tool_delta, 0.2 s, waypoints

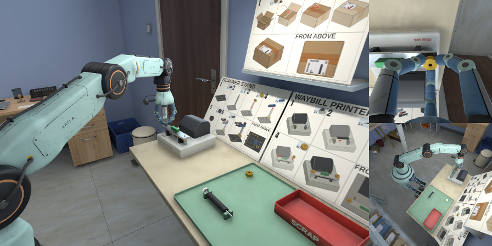R -104 380 964, 0 100 -1, -6 1 100, 19, tips 0 -18 146, 15 9 146, -15 10 146. Base. Camera 488, -2 37 93, 100 5 0

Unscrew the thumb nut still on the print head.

R500500500500500445485t500511495i489492494m512492493 B500500500
